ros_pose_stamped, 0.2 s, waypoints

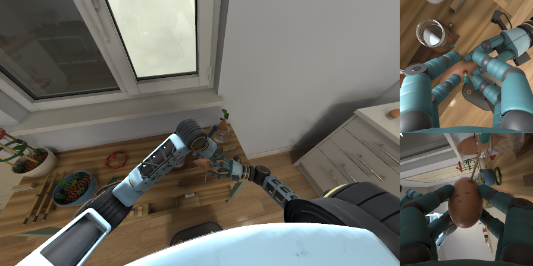R 372 -152 181, 47 88 0, -20 11 -97, 27, tips 19 -22 130, 19 21 130, -19 20 130, -19 -20 130. L 391 -143 277, 18 -37 -91, -85 -53 5, 15, tips 19 15 131, 19 -16 131, -19 -16 131, -19 16 131. Base. Camera 126 -22 766, 60 -17 -78, -27 -96 0
right_pose: {position: {x: 0.3718, y: -0.1516, z: 0.1806}, orientation: {x: -0.661, y: 0.248, z: -0.089, w: 0.703}}
right_gripper: {position: 0.0267}
right_thumb: {thumb_x: 0.0187, thumb_y: -0.0220, thumb_z: 0.1303}
right_index: {index_x: 0.0186, index_y: 0.0208, index_z: 0.1301}
right_middle: {middle_x: -0.0186, middle_y: 0.0199, middle_z: 0.1300}
right_ring: {ring_x: -0.0186, ring_y: -0.0199, ring_z: 0.1303}
left_pose: {position: {x: 0.3913, y: -0.1434, z: 0.2766}, orientation: {x: 0.857, y: -0.468, z: 0.174, w: 0.124}}
left_gripper: {position: 0.0149}
left_thumb: {thumb_x: 0.0185, thumb_y: 0.0153, thumb_z: 0.1312}
left_index: {index_x: 0.0186, index_y: -0.0158, index_z: 0.1313}
left_middle: {middle_x: -0.0186, middle_y: -0.0157, middle_z: 0.1312}
left_ring: {ring_x: -0.0186, ring_y: 0.0157, ring_z: 0.1313}
base: {forward: 0.0000, left: 0.0000, turn_left: 0.000}

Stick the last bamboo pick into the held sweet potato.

right_pose: {position: {x: 0.3717, y: -0.1515, z: 0.1809}, orientation: {x: -0.660, y: 0.247, z: -0.090, w: 0.704}}
right_gripper: {position: 0.0114}
right_thumb: {thumb_x: 0.0172, thumb_y: -0.0034, thumb_z: 0.1239}
right_index: {index_x: 0.0226, index_y: -0.0073, index_z: 0.1170}
right_middle: {middle_x: -0.0146, middle_y: -0.0074, middle_z: 0.1170}
right_ring: {ring_x: -0.0146, ring_y: 0.0065, ring_z: 0.1181}
left_pose: {position: {x: 0.3906, y: -0.1434, z: 0.2845}, orientation: {x: 0.857, y: -0.469, z: 0.175, w: 0.121}}
left_gripper: {position: 0.0147}
left_thumb: {thumb_x: 0.0185, thumb_y: 0.0145, thumb_z: 0.1313}
left_index: {index_x: 0.0186, index_y: -0.0160, index_z: 0.1313}
left_ring: {ring_x: -0.0186, ring_y: 0.0159, ring_z: 0.1313}
